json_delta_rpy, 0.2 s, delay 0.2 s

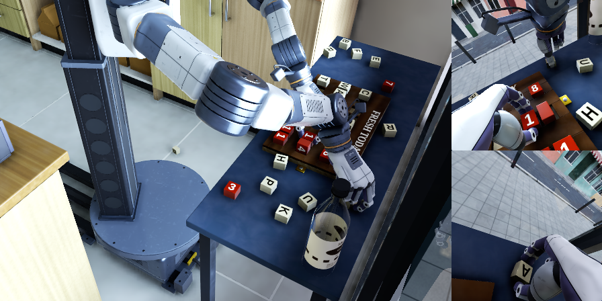R 558 -392 782, 0 0 -100, 65 -76 0, 39, tips 15 20 124, 24 73 125, 6 73 125, -10 41 66, -21 39 60. L 484 -199 795, -8 -24 -97, -87 49 -5, 26, tips 15 -27 124, 23 -68 125, 6 -68 125, -10 -43 56, -22 -42 51. Base. Camera 257 -1086 1588, 1 72 -69, 100 1 3

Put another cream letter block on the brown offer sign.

{"right": {"grip": 0.31, "thumb": {"thumb_x": -0.1, "thumb_y": 5.3, "thumb_z": 0.0}, "index": {"index_x": 0.1, "index_y": -4.5, "index_z": 0.0}, "middle": {"middle_x": 0.0, "middle_y": -4.5, "middle_z": 0.0}}, "left": {"grip": 0.11, "thumb": {"thumb_x": -0.6, "thumb_y": 11.0, "thumb_z": 3.0}, "index": {"index_x": 0.7, "index_y": -3.9, "index_z": 1.3}, "middle": {"middle_x": 0.4, "middle_y": -5.5, "middle_z": 1.5}}}
